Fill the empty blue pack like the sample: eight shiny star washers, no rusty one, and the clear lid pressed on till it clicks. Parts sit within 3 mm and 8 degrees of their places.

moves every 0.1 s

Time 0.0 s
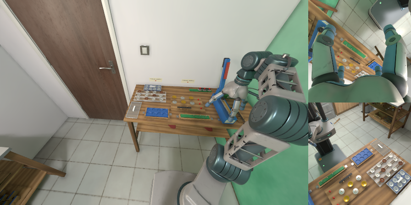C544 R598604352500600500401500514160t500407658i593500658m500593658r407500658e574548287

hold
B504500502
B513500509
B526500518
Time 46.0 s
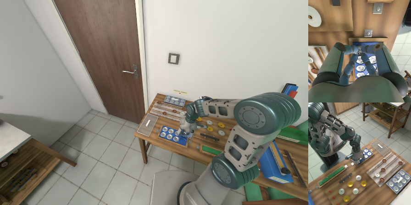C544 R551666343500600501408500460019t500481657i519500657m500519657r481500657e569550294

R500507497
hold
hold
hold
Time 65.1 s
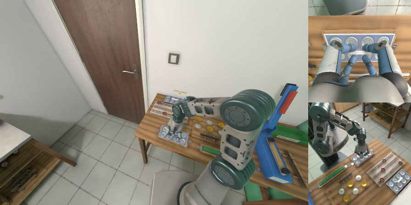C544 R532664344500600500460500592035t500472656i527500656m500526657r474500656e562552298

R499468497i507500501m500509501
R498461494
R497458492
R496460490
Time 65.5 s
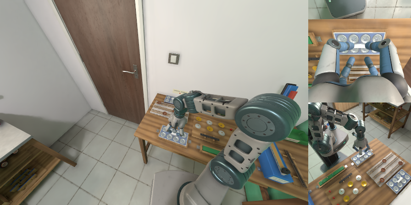C544 R532649341500600500460500592049t500466657i534500657m500534657r466500657e567549289

R495464489
R496472490
R497479492
R498487495
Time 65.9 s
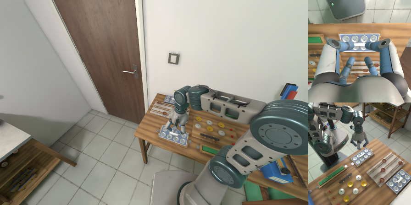C544 R530636337500600500460500592049t500466657i534500657m500534657r466500657e571548282

R499494498
hold
R499500500
hold
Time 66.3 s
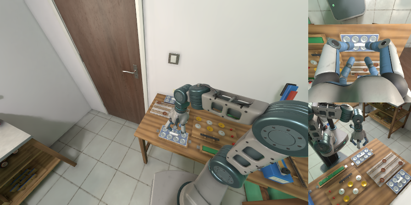C544 R530634337500600500460500592049t500466657i534500657m500534657r466500657e571548282

R500500500
hold
hold
hold
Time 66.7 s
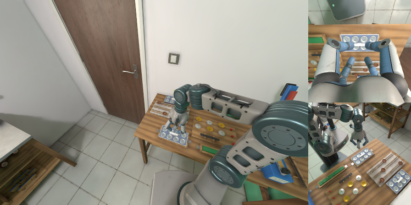C544 R530634337500600500460500592049t500466657i534500657m500534657r466500657e571548282

hold
hold
hold
hold
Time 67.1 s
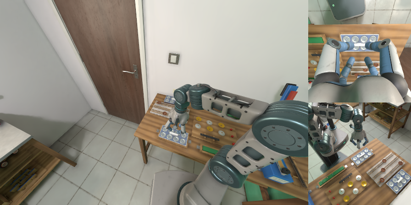C544 R530634337500600500460500592049t500466657i534500657m500534657r466500657e571548282

done
